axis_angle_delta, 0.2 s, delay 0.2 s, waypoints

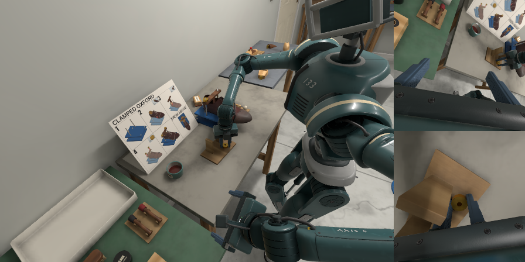R 392 -54 864, 0 0 -100, -95 -31 -1, 28. L 332 412 1077, 56 -48 -68, -29 -88 38, 110. Base. Camera 296 684 1634, 23 -71 -66, -97 -23 -9

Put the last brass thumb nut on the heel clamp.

right position: -0.1 0.0 5.8; rotation: -0.58 0.10 0.81 0.7; gripper: 0.0
left position: 0.0 0.0 0.0; rotation: 0.48 -0.01 -0.88 0.8
base: 0.0 0.0 0.0
